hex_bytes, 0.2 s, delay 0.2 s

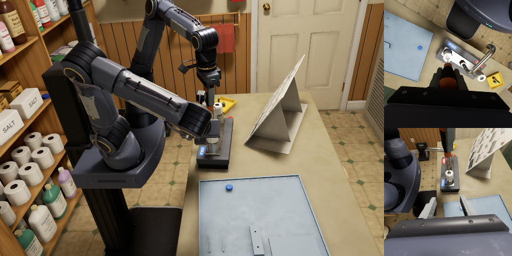R -20 587 811, 7 71 70, 100 0 -9, 58. L 8 571 1001, 0 100 0, -31 0 95, 29. Base. Camera 867, -6 57 82, 100 10 0

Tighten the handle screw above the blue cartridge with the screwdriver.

80080080080080080077E7FE7F981C7FC80040BFFD800800800
